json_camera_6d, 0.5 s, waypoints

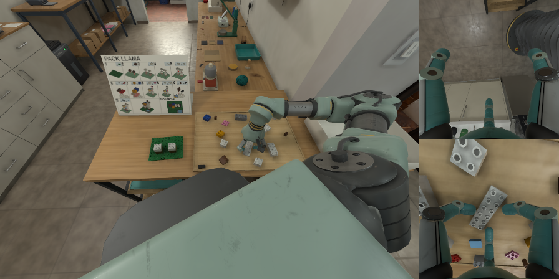R 183 30 674, 0 56 83, -93 -31 21, 51, tips 0 -34 135, 29 17 135, -29 17 135. L -521 180 206, 0 56 83, 89 -38 25, 142, tips 0 82 147, 71 -41 147, -71 -41 147. Base. Head -27 56. Camera 1439, 0 -56 -83
{"right": {"position": [0.183, 0.030, 0.674], "rotation": [-0.376, 0.768, -0.518, -0.927, -0.311, 0.211], "gripper": 0.051, "thumb": [0.000, -0.034, 0.135], "index": [0.029, 0.017, 0.135], "middle": [-0.029, 0.017, 0.135]}, "left": {"position": [-0.521, 0.180, 0.206], "rotation": [-0.452, -0.740, 0.498, 0.892, -0.376, 0.251], "gripper": 0.142, "thumb": [0.000, 0.082, 0.147], "index": [0.071, -0.041, 0.147], "middle": [-0.071, -0.041, 0.147]}, "base": [0.000, 0.000, 0.000], "head": [-0.468, 0.978]}

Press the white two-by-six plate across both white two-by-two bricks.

{"right": {"position": [0.182, 0.038, 0.687], "rotation": [-0.374, 0.770, -0.517, -0.927, -0.311, 0.209], "gripper": 0.051, "thumb": [0.000, -0.034, 0.135], "index": [0.029, 0.017, 0.135], "middle": [-0.029, 0.017, 0.135]}, "left": {"position": [-0.521, 0.181, 0.206], "rotation": [-0.452, -0.740, 0.498, 0.892, -0.375, 0.252], "gripper": 0.142, "thumb": [0.000, 0.082, 0.147], "index": [0.071, -0.041, 0.147], "middle": [-0.071, -0.041, 0.147]}, "base": [0.000, 0.000, 0.000], "head": [-0.467, 0.978]}
